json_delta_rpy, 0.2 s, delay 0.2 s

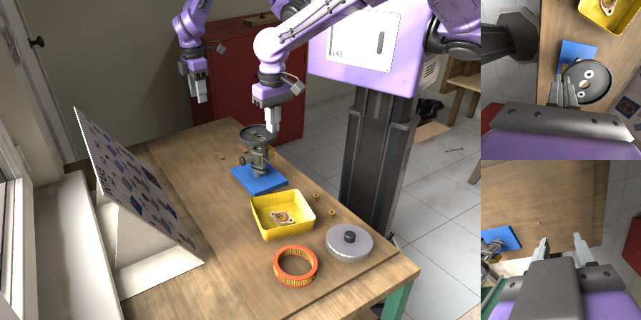R 418 -366 193, 0 0 -100, -27 -96 0, 50. L 398 -75 172, 0 0 -100, 96 -27 0, 4. Base. Camera 1010 465 606, -56 -62 -55, -71 70 -6

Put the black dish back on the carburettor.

{"left": {"position": {"x": 0.2, "y": -0.3, "z": -1.6}, "grip": 0.00}}
